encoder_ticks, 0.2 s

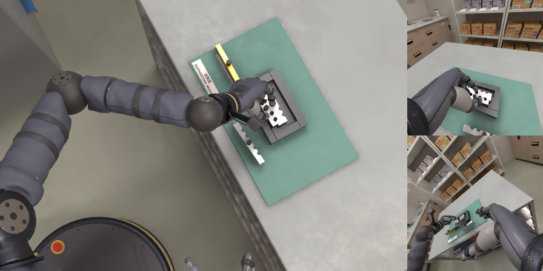R joints 32 19 -40 140 24 -82 115, 430 43 260, 14 94 -32, 94 -23 -26, 96, tips 15 -12 123, 21 106 124, 4 106 125, -13 107 122, -28 104 102. L joints 39 51 -35 101 28 -72 93, 639 333 117, 39 -34 -85, -65 -76 1, 7, tips 15 -31 124, 16 -63 125, 7 -44 74, -10 -41 65, -21 -39 59. Torso joints 665. Camera 424 111 1327, 4 17 -99, 96 -28 0
2417,2269,1597,3646,2321,1117,3360,96,15,-12,123,21,106,124,4,106,125,-13,107,122,-28,104,102,2489,2624,1649,3201,2371,1227,3104,7,15,-31,124,16,-63,125,7,-44,74,-10,-41,65,-21,-39,59,665

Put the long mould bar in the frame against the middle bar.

2417,2269,1597,3645,2321,1117,3359,96,15,-12,123,21,106,124,4,106,125,-13,107,122,-28,104,102,2495,2669,1641,3177,2513,1336,2928,7,15,-32,124,15,-63,125,7,-43,74,-10,-41,66,-21,-39,59,665
